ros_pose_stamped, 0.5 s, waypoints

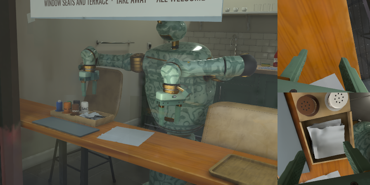R 406 -371 157, 0 -1 -100, -100 -2 0, 70. L 553 203 141, 1 -1 -100, 86 -51 1, 60. Base. Camera 1573 734 474, -82 -55 -19, -56 83 4
right_pose: {position: {x: 0.4058, y: -0.3708, z: 0.1574}, orientation: {x: 0.713, y: -0.701, z: 0.001, w: 0.003}}
right_gripper: {position: 0.0700}
left_pose: {position: {x: 0.5531, y: 0.2031, z: 0.1412}, orientation: {x: 0.869, y: 0.494, z: 0.002, w: 0.004}}
left_gripper: {position: 0.0600}
base: {forward: 0.0000, left: 0.0000, turn_left: 0.000}

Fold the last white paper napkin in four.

right_pose: {position: {x: 0.4277, y: -0.3307, z: 0.1567}, orientation: {x: 0.730, y: -0.683, z: -0.001, w: 0.002}}
left_pose: {position: {x: 0.5532, y: 0.2032, z: 0.1410}, orientation: {x: 0.869, y: 0.494, z: 0.001, w: 0.005}}
base: {forward: -0.0038, left: -0.0180, turn_left: -0.053}
